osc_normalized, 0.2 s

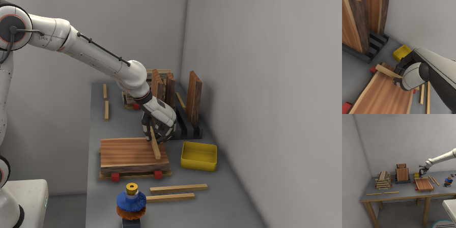R 556 317 106, -13 15 -98, 99 1 -13, 12, tips 21 48 176, 34 82 178, 9 82 177, -15 61 79, -31 59 72. Base. Camera 355 -755 741, 21 87 -44, 98 -20 8

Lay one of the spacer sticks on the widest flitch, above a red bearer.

[0.001, 0.001, -0.027, 0.010, -0.004, -0.012, 1.00, 0.000, 0.000, 0.000, 0.000, 0.000, 0.000, 0.000, 0.000, 0.000, 0.000, 0.000, 0.000, -0.004, 0.001, 0.006, 0.000, 0.000, 0.000]
